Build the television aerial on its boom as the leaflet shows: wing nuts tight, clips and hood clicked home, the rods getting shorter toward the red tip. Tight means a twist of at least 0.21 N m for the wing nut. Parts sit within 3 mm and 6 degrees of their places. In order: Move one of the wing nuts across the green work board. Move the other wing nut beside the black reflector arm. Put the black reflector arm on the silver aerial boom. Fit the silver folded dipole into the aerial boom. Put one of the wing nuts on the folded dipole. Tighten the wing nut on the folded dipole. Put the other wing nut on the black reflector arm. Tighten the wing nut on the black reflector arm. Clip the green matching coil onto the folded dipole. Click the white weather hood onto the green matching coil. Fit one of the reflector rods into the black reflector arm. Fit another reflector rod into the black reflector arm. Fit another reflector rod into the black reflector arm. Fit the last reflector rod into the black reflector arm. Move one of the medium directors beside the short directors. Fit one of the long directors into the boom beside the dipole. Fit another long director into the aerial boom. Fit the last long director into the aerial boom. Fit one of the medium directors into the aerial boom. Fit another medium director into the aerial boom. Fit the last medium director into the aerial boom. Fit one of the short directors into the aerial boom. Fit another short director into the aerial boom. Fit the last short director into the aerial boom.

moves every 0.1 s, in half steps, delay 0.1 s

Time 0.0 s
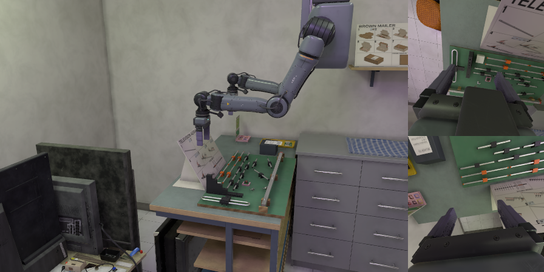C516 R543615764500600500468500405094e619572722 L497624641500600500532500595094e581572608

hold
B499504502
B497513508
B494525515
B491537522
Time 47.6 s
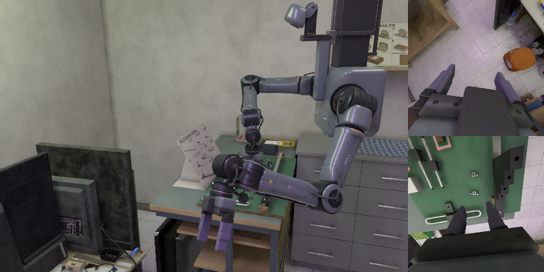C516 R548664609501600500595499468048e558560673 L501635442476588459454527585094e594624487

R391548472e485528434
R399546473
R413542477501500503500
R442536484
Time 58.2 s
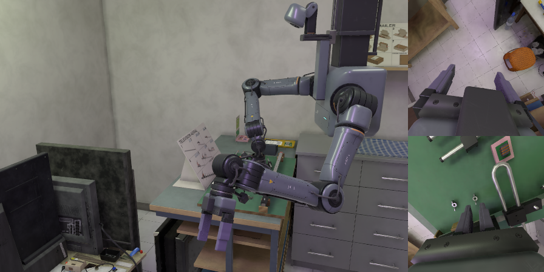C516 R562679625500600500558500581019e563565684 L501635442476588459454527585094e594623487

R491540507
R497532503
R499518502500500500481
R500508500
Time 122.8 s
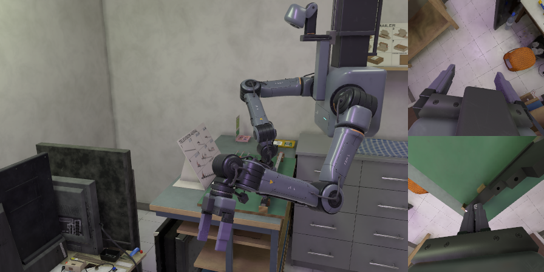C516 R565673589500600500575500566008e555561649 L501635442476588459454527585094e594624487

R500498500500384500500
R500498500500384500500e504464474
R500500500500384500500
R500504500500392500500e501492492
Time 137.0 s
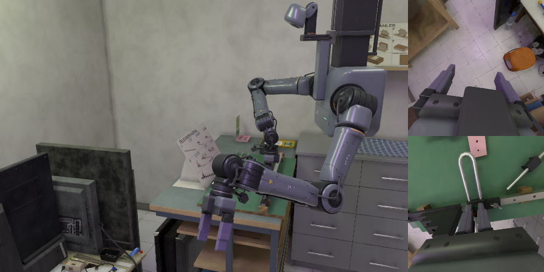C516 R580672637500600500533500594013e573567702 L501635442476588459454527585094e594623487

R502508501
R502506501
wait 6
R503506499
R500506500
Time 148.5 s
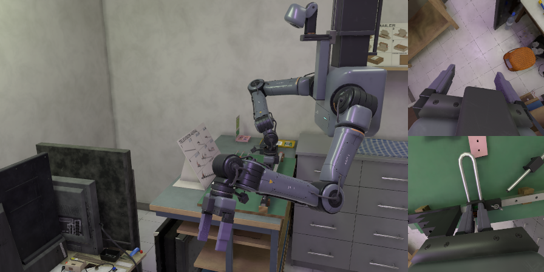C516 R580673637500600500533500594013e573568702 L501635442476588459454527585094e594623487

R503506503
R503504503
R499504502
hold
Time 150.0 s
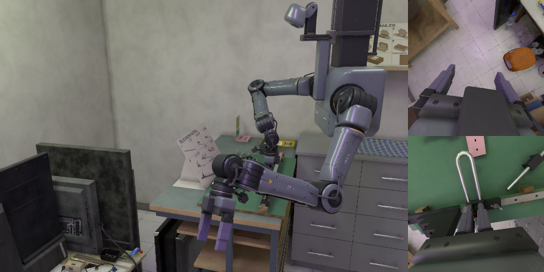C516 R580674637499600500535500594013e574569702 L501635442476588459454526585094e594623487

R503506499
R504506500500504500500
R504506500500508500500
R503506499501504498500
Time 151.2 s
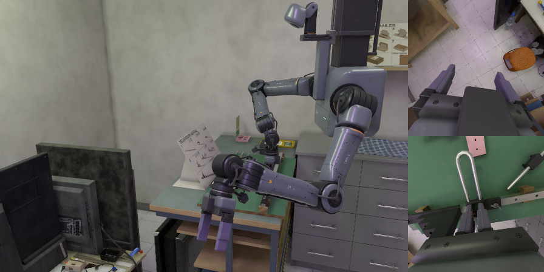C516 R580674637498600500535501594013e574569702 L501635442476588459454526585094e594623487

hold
R504504500500502500500
R504506500500506500500
R504506500501506498500
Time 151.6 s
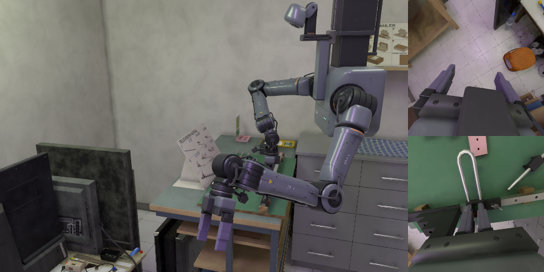C516 R581674637499600500533500594013e574569702 L501635442476588459454526585094e594623487

R504506500501500498500
R503506499500494500500
R501506498500492500500
R503506499500498500500
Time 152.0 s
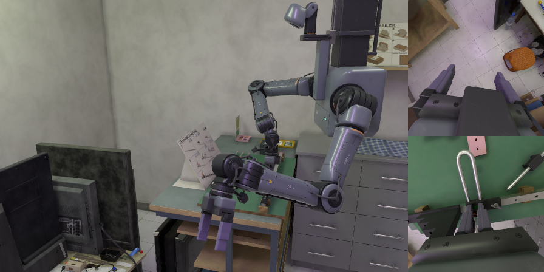C516 R580674637499600500533500595013e573569702 L501635442476588459454526585094e594623487

R502504501500506500500
R502506501500508500500
R501506503500502500500
R501506503500496500500
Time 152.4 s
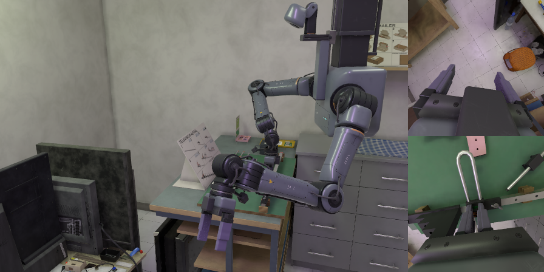C516 R580674637499600500535500594013e574569702 L501635442476588459454526585094e594623487

R501504503500492500500
R503504503500496500500
R505506504500504500500
R505506504503508499500
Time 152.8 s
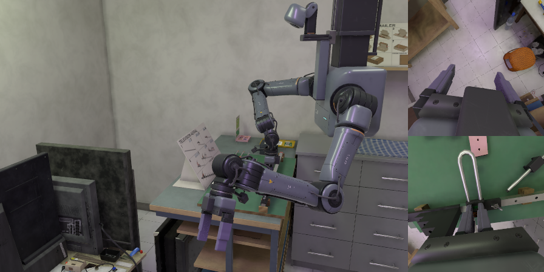C516 R580674637499600500532501595013e574569703 L501635442476588459454527585094e594623487

R505506504503504499500
R506506502500498500500
R508506501500492500500
R507506498
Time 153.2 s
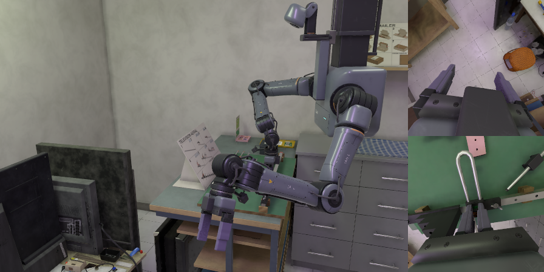C516 R580674638498600500534501594013e574569703 L501634442476588459454526585094e594623487

R506506500501502498500
R504506500501508498500
R503506497
R503506497501498498500
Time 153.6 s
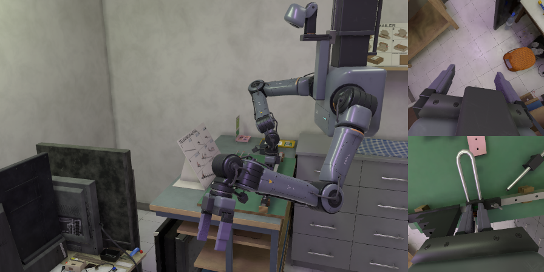C516 R581674637499600500535500594013e574570702 L501635442476588459454526585094e594623487

hold
R503506499500498500500
hold
hold
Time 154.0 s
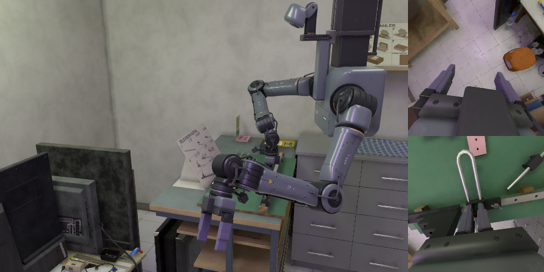C516 R580674637499600501534500594013e573570701 L501635442476588459454526585094e594623487

R503510497
R503516497
R503518497
R505518498
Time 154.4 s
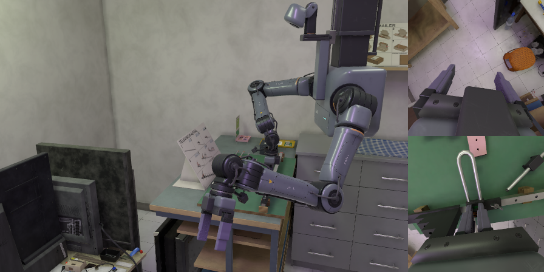C516 R580674637499600501533500594013e573570701 L501635442476588459454526585094e594623487

R505514498
R505508498
hold
hold
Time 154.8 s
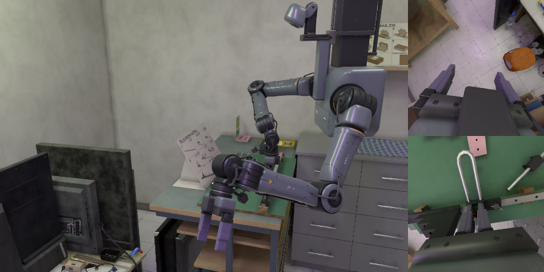C516 R580674637499600501533500594013e573570701 L501635442476588459454526585094e594623487

R501500498
hold
hold
hold
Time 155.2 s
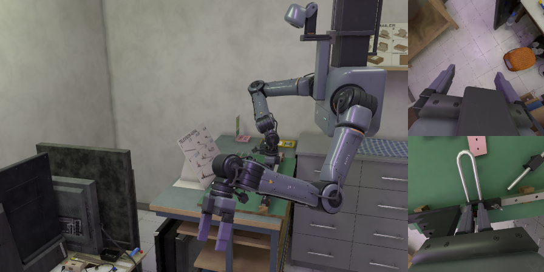C516 R580674637499600501533500594013e574570702 L501635442476588459454527585094e594623487

R500500500500500500513
hold
hold
hold
hold
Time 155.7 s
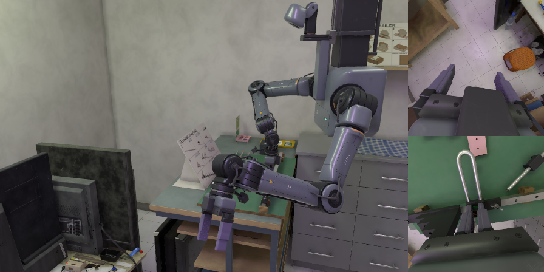C516 R580674637499600501533500594026e574570702 L501634442476588459454527585094e594623487

hold
hold
R500488500500502500500
R496472500500506500506
R460478504498528499500
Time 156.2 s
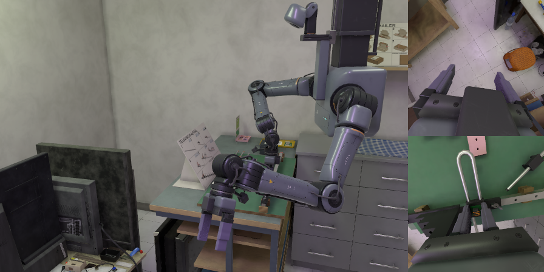C516 R581673637499600501534500594026e574569702 L501635442476588459454527585094e594623487

R417496508499554497512
R388508512501570498500
R377514512500578500510e489500485
R375516513500582500500
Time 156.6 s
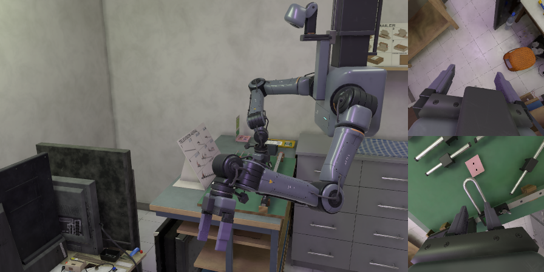C516 R561671639500600500571500571044e573567702 L501635442476588459454527585094e594623487

R373514512500582500506
R375516511500582500500
R377516512499580502505
R383514512499576502500e474520451
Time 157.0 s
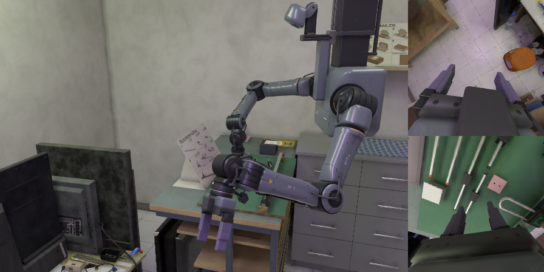C516 R533675642501600500599499515055e568571694 L501635442476588459454527585094e594623487

R395514510500568500500e472516444
R424516507499548502500
R458518503501528503500
R483512504502512501500
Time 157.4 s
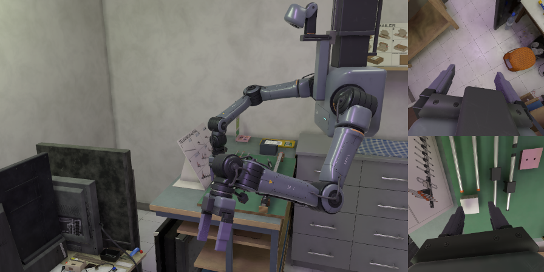C516 R513678644501600499596499470055e564575684 L501634442476588459454527585094e594624487

R496506500
hold
R500502500
hold
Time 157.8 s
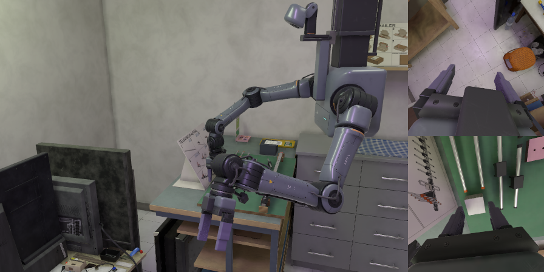C516 R512679644501600500595499468055e564575683 L501635442476588459454527585094e594624487

hold
R499516502
R499532504499500502500
R499530502
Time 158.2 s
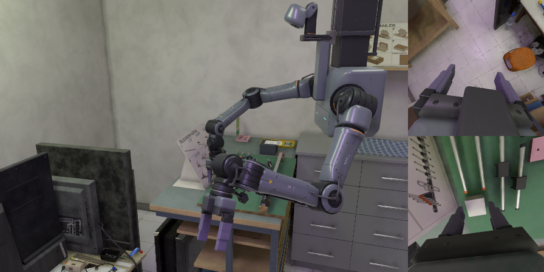C516 R512682644500600500595499468055e564576683 L501635442476588459454526585094e594624487

R500520500502500501479
hold
hold
hold
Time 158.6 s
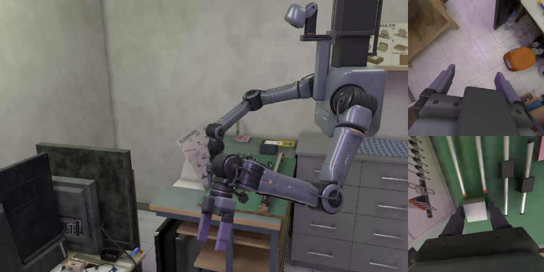C516 R512685644500600500595500468051e564579681 L501635442476588459454527585094e594624487

hold
hold
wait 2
R500478500
R507456498
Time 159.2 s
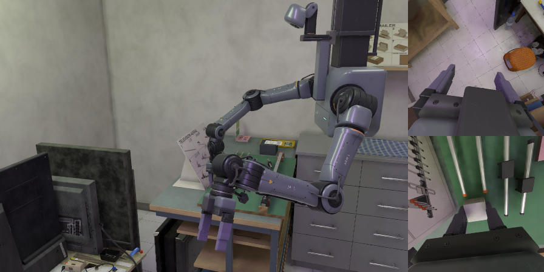C516 R512685645500600500595500468043e564579681 L501635442476588459454527585094e594624487

R540446496502500501500
R576446491506500502500e521466556
R603452489509502504500e524470554
R615456485509502504500e518466541
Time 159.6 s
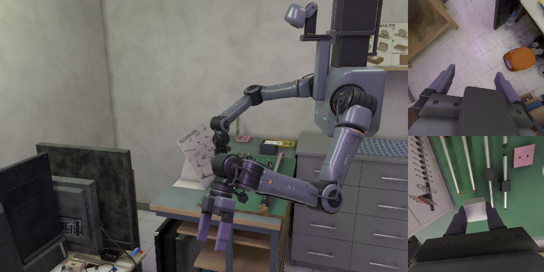C516 R521674643498600502595502468043e566573690 L501635442476588459454526585094e594623487

R622458483509500504500e508456523
R622458485509500504500e497442503
R622460485510500502500e484434485
R624460486510500502500e477434461
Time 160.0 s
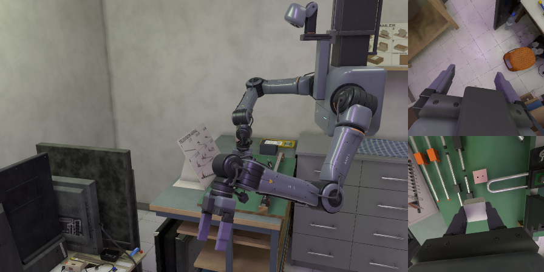C516 R547664640494599509594509467043e569563696 L501635442476588459454526585094e594623487

R622460483511500504500e468430440
R619468486512500503500e463450423
R594504490508502501500e467500425
R567544494506502500500
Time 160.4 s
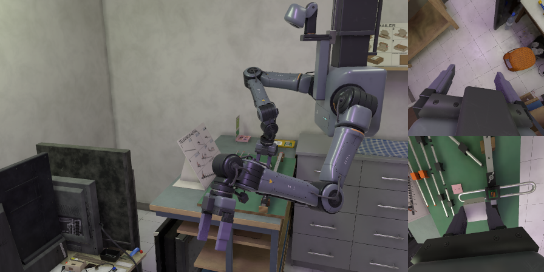C516 R576656636490598518594515469043e561551681 L501635442476588459454527585094e594623487

R536552497
R511542498
R500524500
hold
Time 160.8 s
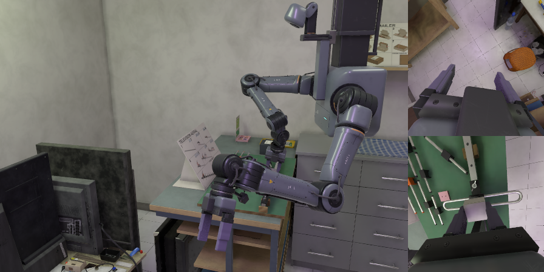C516 R583666636490598520593516468043e559560676 L501635442476588459454527585094e594623487

hold
hold
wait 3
R499512497500498500500
R499524497502498501500
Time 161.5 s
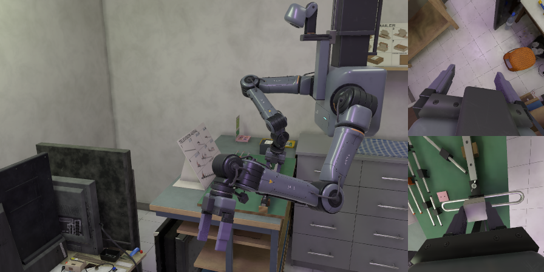C516 R583667636490598519594516468043e559560676 L501635442476588459454526585094e594623487

R501522498
R500514500
R499508504
R495502507498500499500
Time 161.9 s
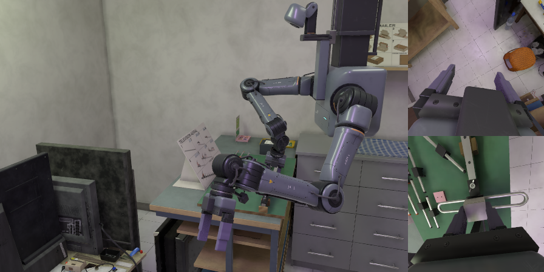C516 R583671636490597520594516469043e559563674 L501635442476588459454527585094e594623487

R495502507493500497500
R498502506486500492500
R499504504484500492500e532506577
R499506504483500493500e542520579
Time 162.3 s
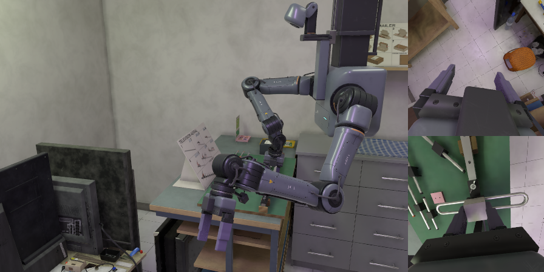C516 R582672637495599511594509468043e564563687 L501635442476588459454526585094e594623487

R499506502483500493500
R499506502484500492500
R498504499490500494500
R498502499
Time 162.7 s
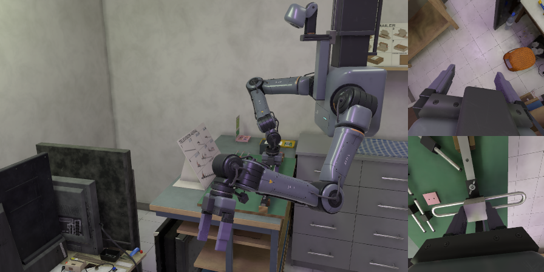C516 R582673637500600501595500467043e570565698 L501635442476588459454526585094e594623487

hold
hold
R500508500
R500514500
R500518500
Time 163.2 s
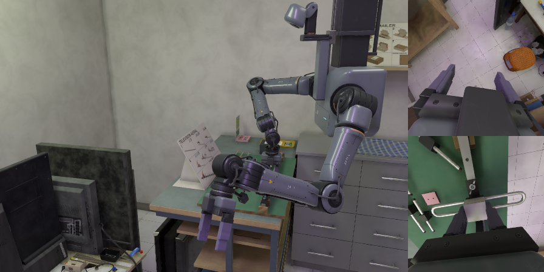C516 R582673637500600500595500468043e571565700 L501635442476588459454526585094e594623487

R500520500
R500512500
R500504500
hold
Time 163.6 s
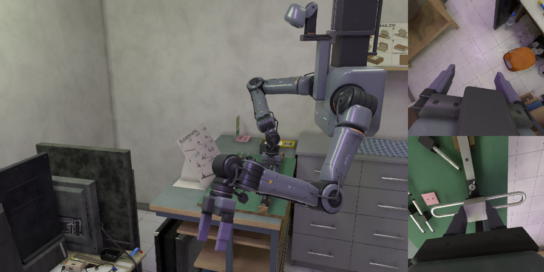C516 R582673637500600500595500468043e572566700 L501635442476588459454526585094e594623487

hold
hold
hold
R500500500
hold
hold
hold
R500500500500500500513
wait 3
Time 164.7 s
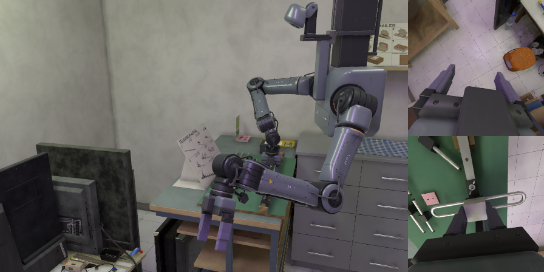C516 R582673637500600500595500468043e572566700 L501635442476588459454527585094e594623487

hold
hold
R500494500
R499476502
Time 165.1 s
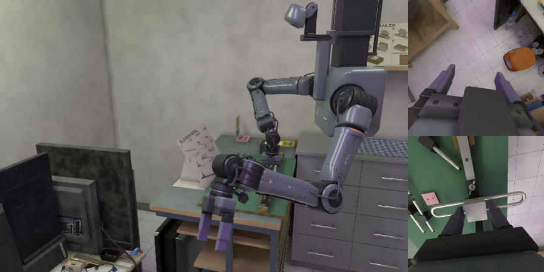C516 R582673637500600500595500468056e572566700 L501635442476588459454527585094e594623487

R485466511500510500497
R455474534500532500500
R426490557500552500500
R408506569500562500500e539486548
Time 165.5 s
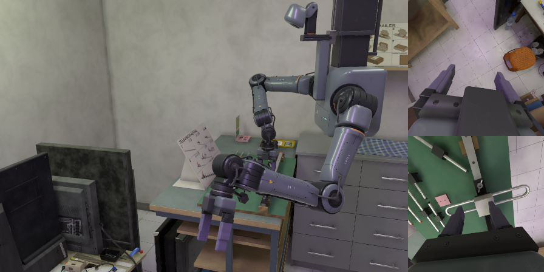C516 R575667642500600500588500452056e575561704 L501635442476588459454526585094e594623487

R402516575500568500491e532492534
R399518577500570500500
R399518577500570500496
R399518577501568503500
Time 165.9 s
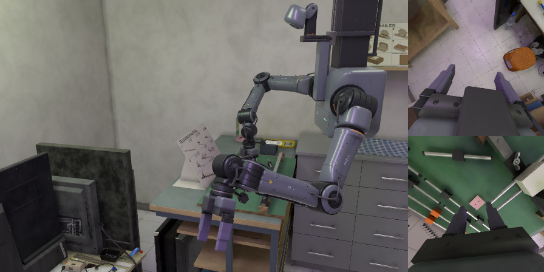C516 R550671661501600500546500411041e583561713 L501635442476588459454527585094e593624487

R402518575501568503496
R401518577500570500500e486514486
R402518574500568500497e477512476
R407516567501562503500
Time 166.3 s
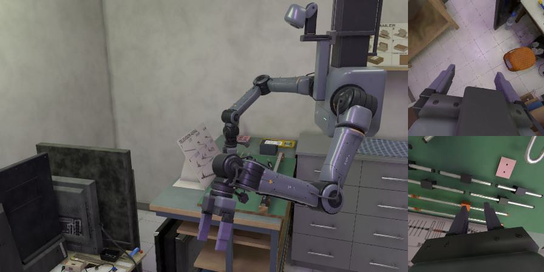C516 R528675678501600500495500400034e580564710 L501634442476588459454527585094e594623487

R427516555501550503500
R454518536500530500500
R476516517500514500500
R491510505501506503500
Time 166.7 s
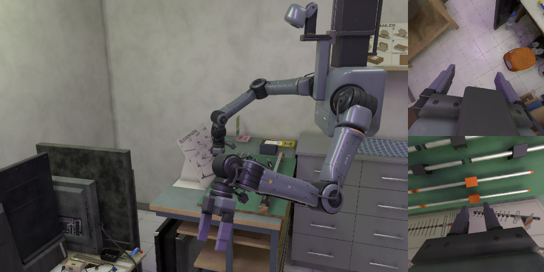C516 R517679687501600500469500405034e576568705 L501635442476588459454527585094e594623487

hold
hold
hold
hold
R502516501
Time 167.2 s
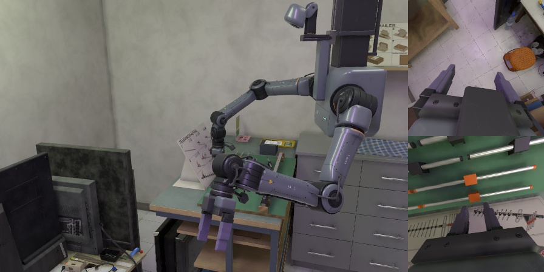C516 R517679687499600500468500405034e576569705 L501635442476588459454527585094e594623487

R502530501
R503532499
R501526498
R503518499
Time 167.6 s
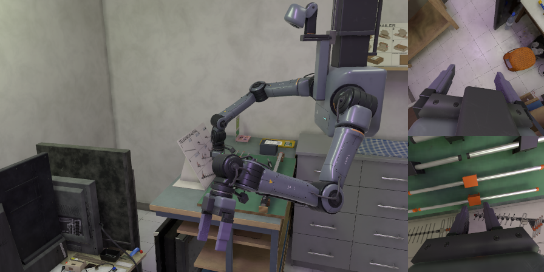C516 R517684687500600500468500405034e576572704 L501635442476588459454527585094e594623487

R503510497501500498466
R503504499
hold
hold
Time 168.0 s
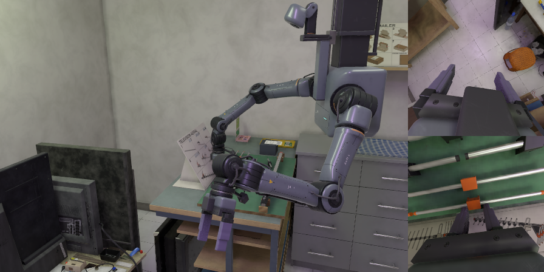C516 R518687686500600500468500405026e575573703 L501635442476588459454527585094e594623487

hold
hold
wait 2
R500476500
R501446498
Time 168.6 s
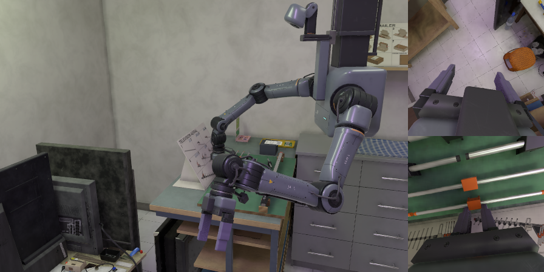C516 R518685686500600500468500405025e576572704 L501635442476588459454527585094e594624487

R504418491500494500500e512448524
R514404475500486500500e516436526
R535418443503470499500
R557444410505454498500
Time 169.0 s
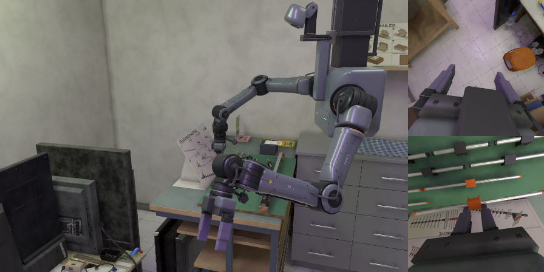C516 R520668682499600501475501403025e578563708 L501634442476588459454526585094e594624487

R569470390508444497500
R571484384507440498500e473482470 Le501500498
R573488380506438500500e466484461
R573488380508440501500e458490447 Le502498501
